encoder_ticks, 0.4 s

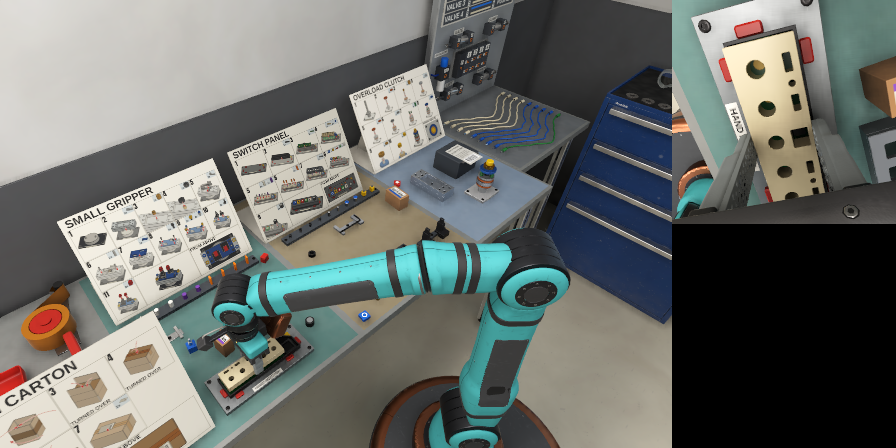R joints -51 -3 109 0 74 137, 409 433 53, 0 -1 -100, 100 7 0, 47. Base. Camera -146 615 975, 59 -45 -67, -61 -80 0
1464,2016,3286,2045,2894,3609,47,0,0,2048

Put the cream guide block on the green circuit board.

1464,2019,3298,2045,2879,3609,37,0,0,2048
